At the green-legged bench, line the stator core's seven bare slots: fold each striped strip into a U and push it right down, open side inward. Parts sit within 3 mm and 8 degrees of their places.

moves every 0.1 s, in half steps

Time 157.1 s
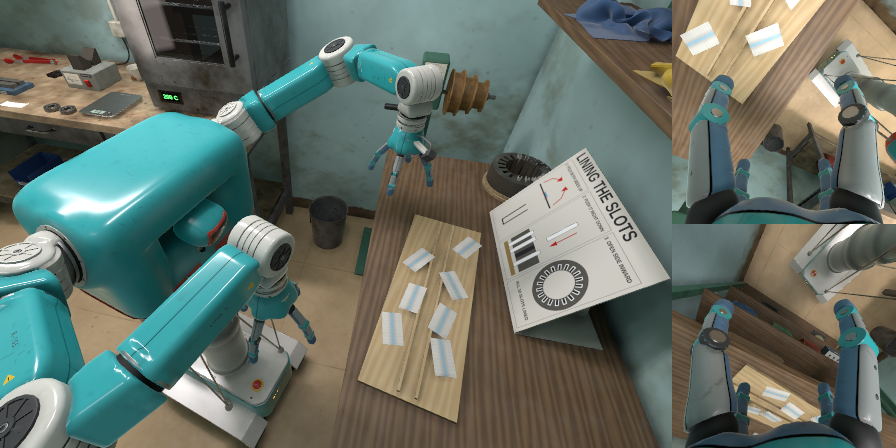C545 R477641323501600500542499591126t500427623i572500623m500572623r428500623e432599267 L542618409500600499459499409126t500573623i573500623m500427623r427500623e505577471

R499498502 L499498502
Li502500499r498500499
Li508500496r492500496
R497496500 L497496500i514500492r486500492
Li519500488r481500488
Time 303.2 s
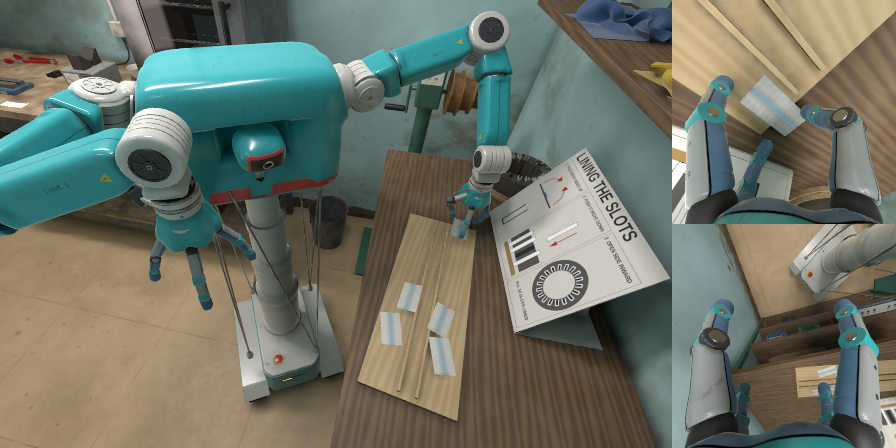C545 R451606329500600500595500531126t500427623i572500623m500572623r428500623e382575324 L601666422503600507406500535049t500533623i570500623m500471623r402500606e590561469

Li487500503
Li490500502
Li493500500
Li494500500
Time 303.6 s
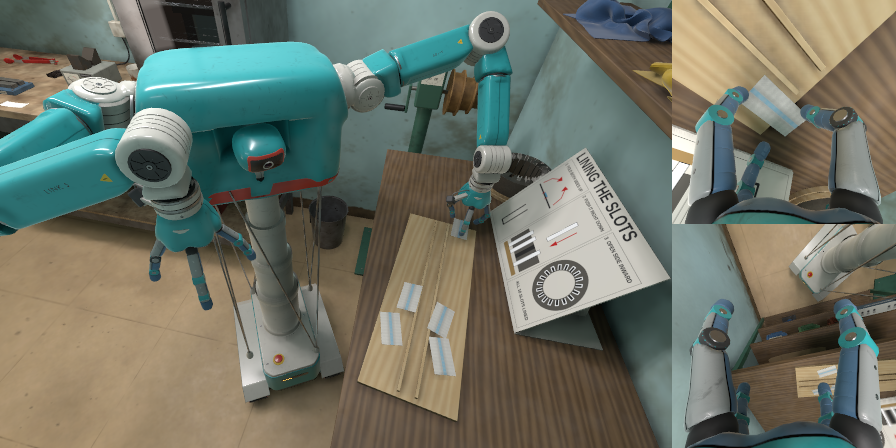C545 R451606329500600500595500531126t500427623i572500623m500572623r428500623e382575324 L601666422503600507406500535052t500533623i556500626m500467623r402500606e590561469

Li495500499
Li498500499
Li494500499
Li494500499
Li494500499
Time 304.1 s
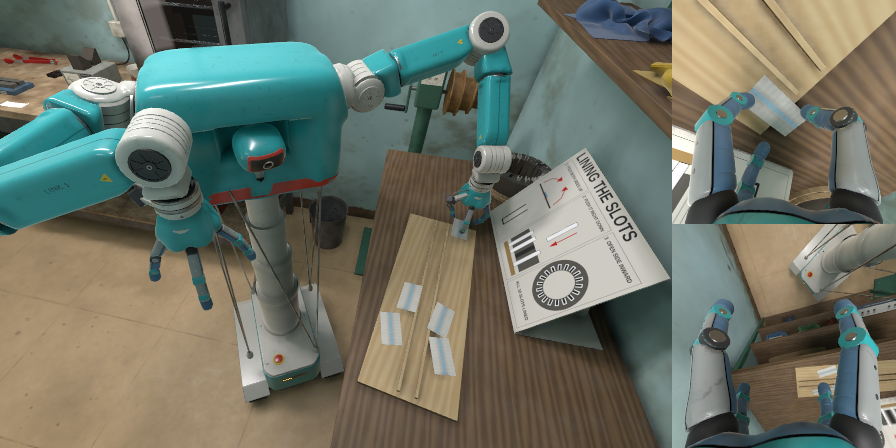C545 R451606329500600500595500531126t500427623i572500623m500572623r428500623e382575324 L601666422503600507406500535052t500533623i549500625m500467623r402500606e590561469

Li494500499
Li495500498
hold
hold
hold
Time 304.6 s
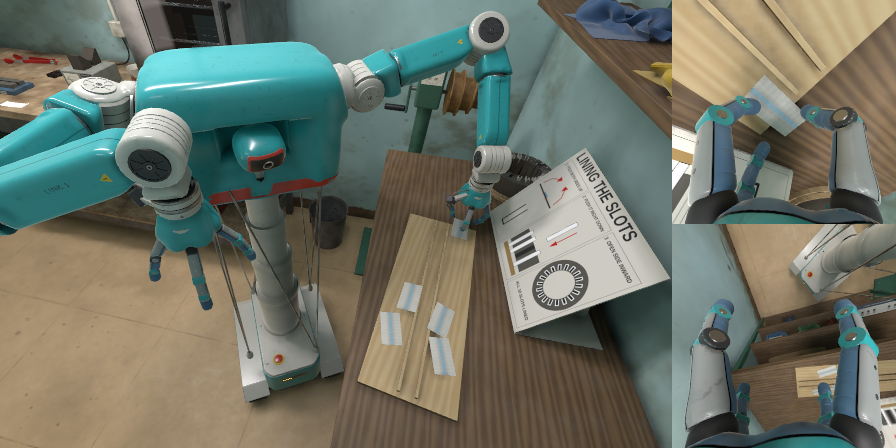C545 R451606329500600500595500531126t500427623i572500623m500572623r428500623e382575324 L601666422503600507406500535052t500533623i541500623m500467623r402500606e590561469

hold
L501506511492500504500
L505516519484500507500
L506518524480500509500
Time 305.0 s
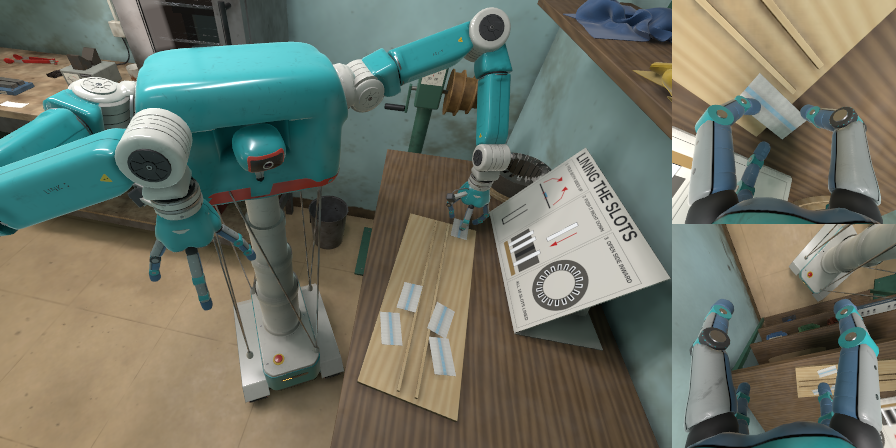C545 R451606329500600500595500531126t500427623i572500623m500572623r428500623e382575324 L601668425499600499406499535052t500533623i541500623m500467623r402500606e590559469

L505518522480500509500
L506520515479500506500
L504522508482500506500
L500520503489500504500
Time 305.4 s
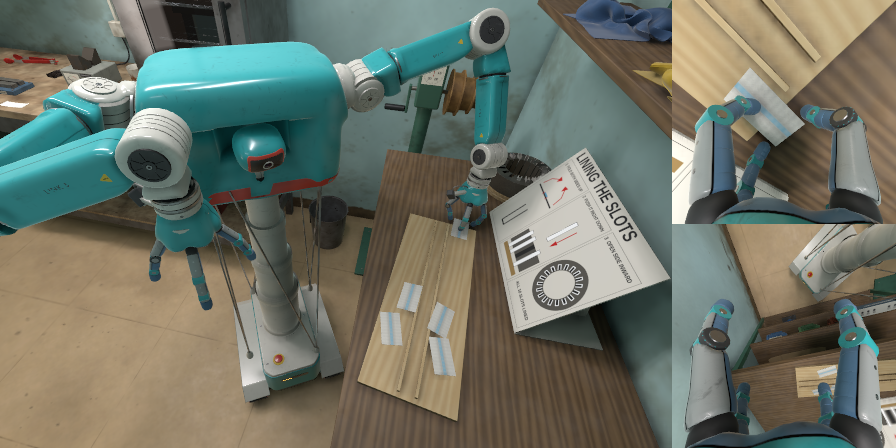C545 R451606329500600500595500531126t500427623i572500623m500572623r428500623e382575324 L602673427494599486407499536052t500533623i541500623m500467623r402500606e589558469

L500514500
L499508502
hold
hold
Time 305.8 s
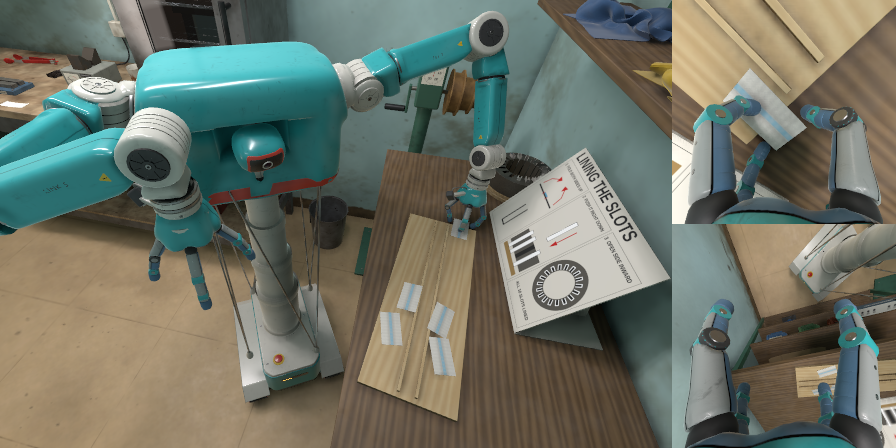C545 R451606329501600500595500531126t500427623i572500623m500572623r428500623e382575324 L602674426494598483407500536052t500533623i541500622m500467623r402500606e590560470

Lt500492500m500506500
Lt500490500
Lt500491500m500506500
Lt500491499m500506500
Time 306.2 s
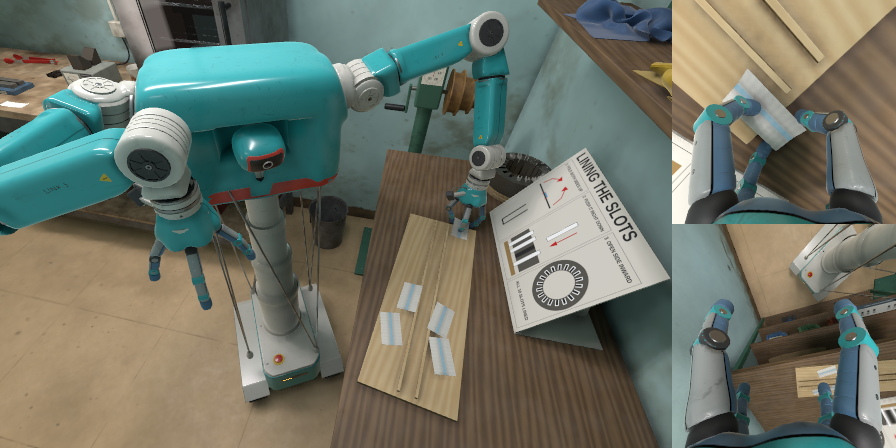C545 R451606329501600500595500531126t500427623i572500623m500572623r428500623e382575324 L602674426494598483407500536039t500524624i541500622m500472624r402500606e590560470

Lt500489498
Lt500489498m500505500
Lm500506500
Lt500499500m500506500
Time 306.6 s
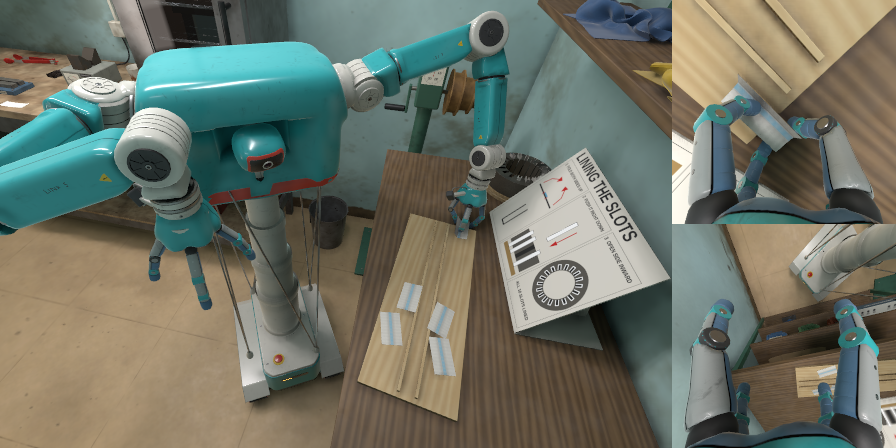C545 R451606329501600500595500531126t500427623i572500623m500572623r428500623e382575324 L602674426494598483407501536026t500514622i541500622m500474624r402500606e590560470

Lt500507501m500507499
hold
Lm500504498
Lm500504498
